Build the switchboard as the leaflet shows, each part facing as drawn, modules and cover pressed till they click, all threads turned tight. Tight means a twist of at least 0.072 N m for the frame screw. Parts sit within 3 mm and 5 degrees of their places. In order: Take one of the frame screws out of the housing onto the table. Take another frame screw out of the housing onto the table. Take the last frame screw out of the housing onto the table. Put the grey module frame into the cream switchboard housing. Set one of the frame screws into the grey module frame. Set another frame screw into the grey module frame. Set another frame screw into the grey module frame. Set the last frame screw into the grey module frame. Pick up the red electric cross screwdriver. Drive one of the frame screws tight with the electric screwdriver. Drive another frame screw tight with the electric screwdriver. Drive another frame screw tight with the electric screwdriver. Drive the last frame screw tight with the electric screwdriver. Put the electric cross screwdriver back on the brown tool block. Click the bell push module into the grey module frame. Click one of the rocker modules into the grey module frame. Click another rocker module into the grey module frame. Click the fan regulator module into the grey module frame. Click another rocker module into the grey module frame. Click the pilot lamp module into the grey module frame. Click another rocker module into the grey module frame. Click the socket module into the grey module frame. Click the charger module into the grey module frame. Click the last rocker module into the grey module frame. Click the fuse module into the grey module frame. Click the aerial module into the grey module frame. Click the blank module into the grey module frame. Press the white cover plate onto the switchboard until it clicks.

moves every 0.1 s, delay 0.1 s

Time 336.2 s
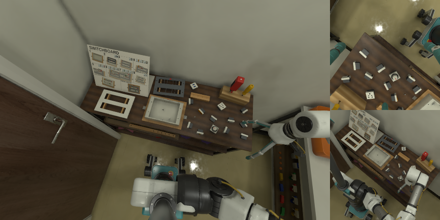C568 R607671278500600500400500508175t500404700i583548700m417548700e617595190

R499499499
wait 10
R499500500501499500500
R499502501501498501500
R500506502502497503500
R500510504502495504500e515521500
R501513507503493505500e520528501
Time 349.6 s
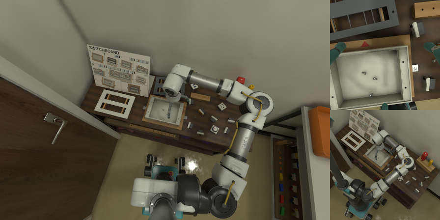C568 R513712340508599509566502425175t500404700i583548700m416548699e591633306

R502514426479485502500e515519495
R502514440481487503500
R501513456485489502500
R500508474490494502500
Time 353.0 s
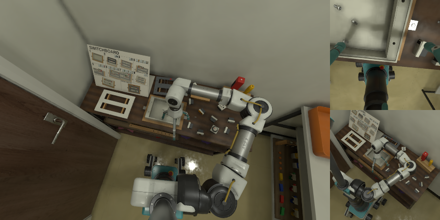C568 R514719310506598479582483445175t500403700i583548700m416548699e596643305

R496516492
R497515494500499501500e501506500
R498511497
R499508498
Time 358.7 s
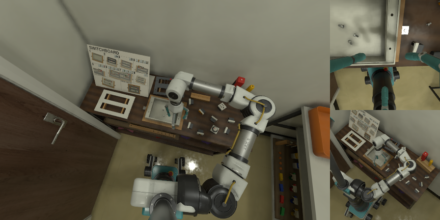C568 R514713316505598481572483433088t500450700i545526700m458524700e595638304

R495499503502512498500t500512479i490494483m510494475
R495499503503512498500t500512471i490494473m509495475
R496499504503512498500t500511479i491495475m508495484
R495500504503512498500t500511490i491495486m508495494
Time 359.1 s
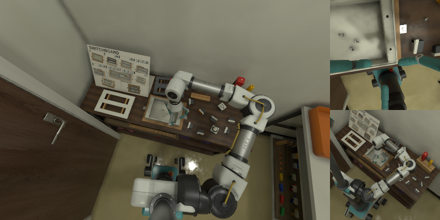C568 R513712317505598482561483423052t500467678i529517682m473515674e594637305

R495500504502512498500t500510497i491495495
R495501504502513498500t500506499i495497499m505498499
R495500504502513499500t500505500i495497500m505498500
R495501504502512499500t500501500i499499499m501500499
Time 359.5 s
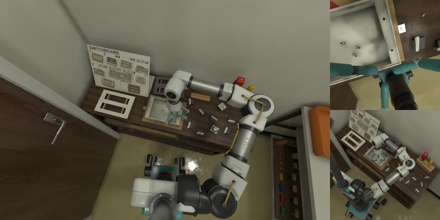C568 R512713319505599484549484414029t500480667i519511668m482510668e593636305

R495501504502512499500t500506497i493496496m507496496
R494502504502512498500t500501500i498499500m501499500
R494501504503513498500t500504499i496498499m504497499
R495502504503512499500t500498502i501501502m498501502
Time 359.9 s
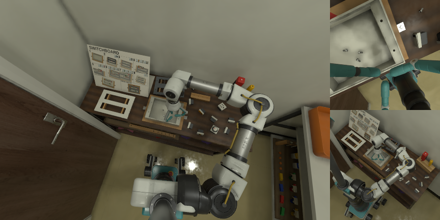C568 R510714321504599486535485408018t500485666i514508665m487508665e592636306

R495502505502512499500t500499501
R495502505502512499500
R494502505502513499500e497497501
R494502504502513499500
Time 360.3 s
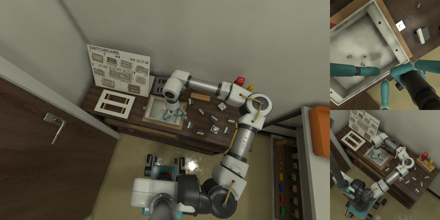C568 R509714323504599488522487403021t500483667i514509667m486508667e591635306

R495502504502513499500
R495503504502512499500
R495503504502512499500
R494503504502512499500
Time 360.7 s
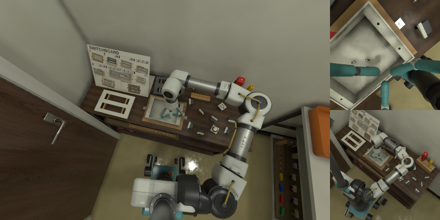C568 R507716325503599490506489401021t500483667i514509667m486508667e590634307

R495503504502513499500
R495503505502513499500
R495503505502512499500
R494503504502512500500
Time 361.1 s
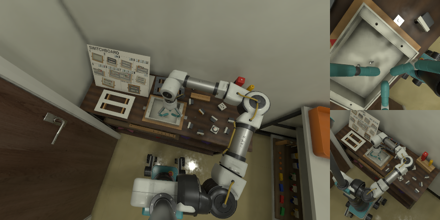C568 R506717326503600491492491401021t500483667i514509667m486508667e588634307

R494503504503512500500
R495503504502513500500
R495503504502513499500
R495504504502513499500
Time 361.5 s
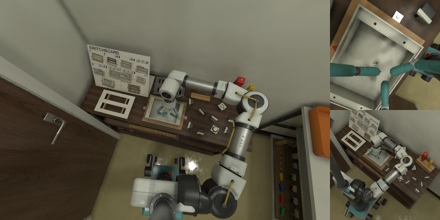C568 R504718328502600493477494403021t500483667i514509667m486508667e587634308

R495504504502512500500
R495504504502512500500
R496504503502512500500
R496505503502513500500
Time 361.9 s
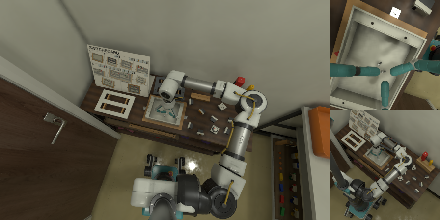C568 R503720330501600495465496406021t500483667i514509667m486508667e586635308

R495505503502513500500
R495506503502512500500
R495506503502512500500
R496507503502512500500
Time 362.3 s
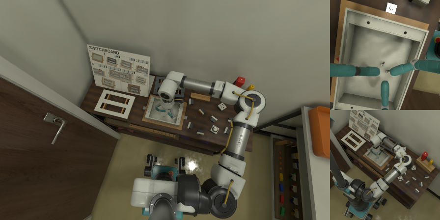C568 R502722331501600497450498414021t500483667i514509667m486508667e585635309

R497508503502513500500
R497512502502513500500e498503501
R497515502502512500500e499504501
R497512501501508500500
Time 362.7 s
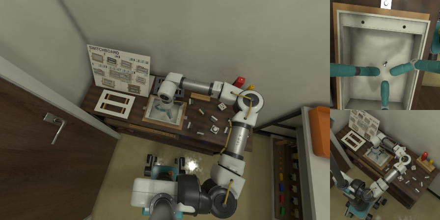C568 R501725333500600499438500422021t500483667i514509667m486508667e584636309

hold
hold
hold
hold
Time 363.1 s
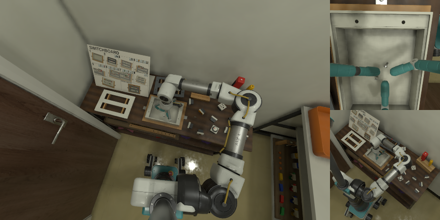C568 R500729334500600500432500427021t500483667i514509667m486508667e583637310

R500508499
R500518499500501500500
R500524499
R500523499
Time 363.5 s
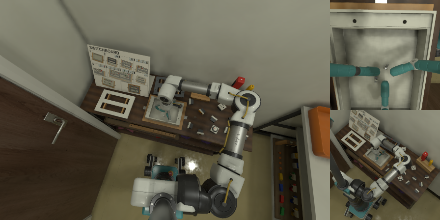C568 R500732334500600500432500427021t500483667i514509667m486508667e583638310

R499517499
R499511498
hold
R499501499
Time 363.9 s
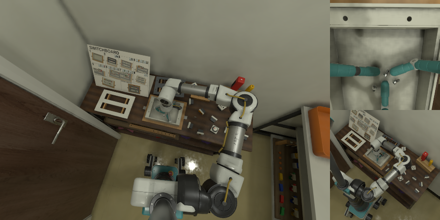C568 R500738334500600500432500427021t500483667i514509667m486508667e583642311

hold
Rt500505500i496497500m504498500
hold
Rt500505500i496498500m504498500
Rt500505500i496498500m504498500
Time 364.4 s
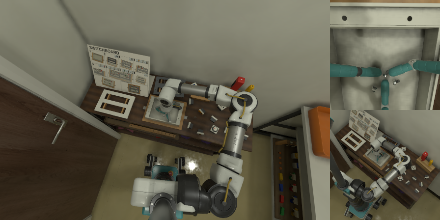C568 R500739334500600500432500427013t500488667i511506667m488507667e583642311

Ri496498500m504498500
Rt500504500i496498500m504498500
Rt500504500i500500501m500500501
Rt500501499i498499498m502498498
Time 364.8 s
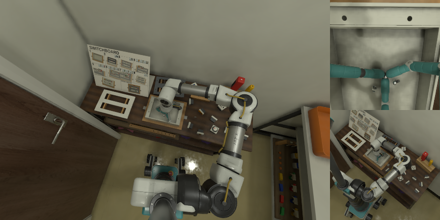C568 R500739334500600500432500427005t500492667i508505667m492505668e583642311

Rt500502497i495497496m505497496
Rt500502498i495497497
hold
Rt500503499m505497498
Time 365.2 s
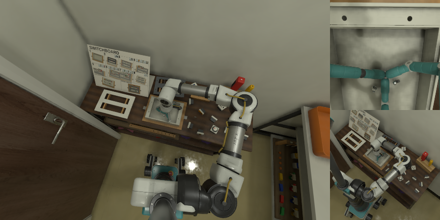C568 R500739334500600500432500427003t500493666i507504666m492505667e583642311

hold
hold
R499495499
R500489499
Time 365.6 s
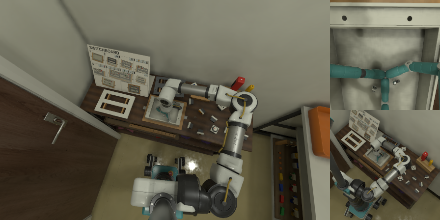C568 R500739334500600500432500427003t500493666i507504667m492505667e583642311

R501482499
R505477498
R513473495
R525471492
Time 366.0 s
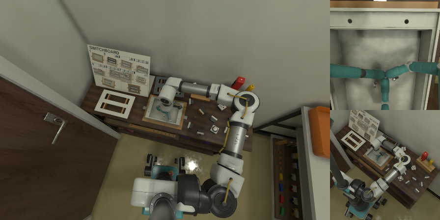C568 R501734333500600500432500427003t500493666i507504667m492505667e584640310

R541472488
R554475484e553486467
R565482481
R571488479
